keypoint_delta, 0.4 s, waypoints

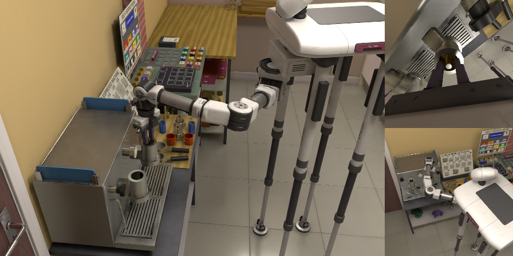R -182 916 1234, 0 100 0, 59 0 81, 26. Base. Camera 1211, 0 57 82, 100 0 0

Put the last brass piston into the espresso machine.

R502479505501499500500499500 B500500500
